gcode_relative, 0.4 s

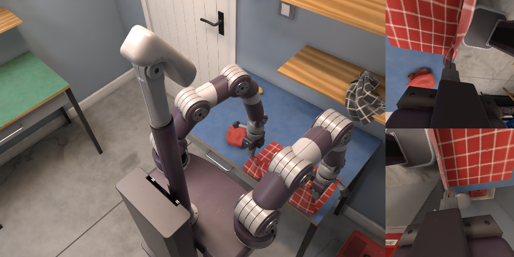R 414 -231 882, -8 1 -100, 100 0 -8, 2. L 407 91 879, -8 2 -100, -100 0 8, 2. Base. Camera -296 -404 2066, 40 51 -76, 71 -70 -9

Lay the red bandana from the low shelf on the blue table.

T1 G91 G1 X50.3 Y-3.9 Z-11.7 A-0.4 B-4.3 C-0.4 S0.0
T2 G91 G1 X48.1 Y-4.1 Z-11.6 A-1.2 B-4.3 C0.1 S0.0
